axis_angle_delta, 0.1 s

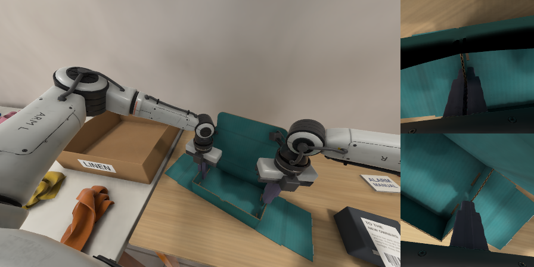R 429 -98 77, 0 0 -100, 26 -97 0, 0. L 479 144 15, 0 0 -100, -19 -98 0, 3. Base. Camera 149 30 512, 74 28 -61, 36 -93 0

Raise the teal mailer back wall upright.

right position: 0.1 -0.4 0.5; rotation: -0.01 0.04 -1.00 4.6
left position: 0.0 0.0 -1.0; rotation: -0.60 0.53 0.59 0.2; gripper: 0.0
base: 0.0 0.0 0.0
